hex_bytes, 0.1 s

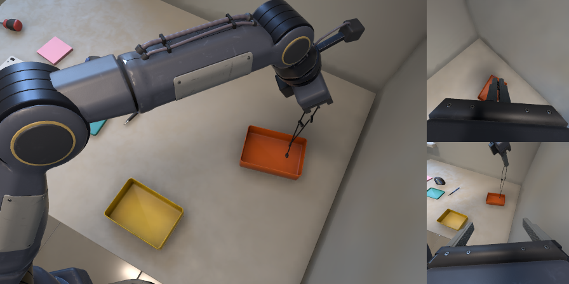R 95 502 -26, 20 62 76, 98 -17 -12, 110. L 212 539 342, 51 85 11, 20 0 -98, 3. Camera 852, 2 91 42, 100 -3 0

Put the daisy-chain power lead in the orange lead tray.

8008008008008008000007877A7888800800800F22
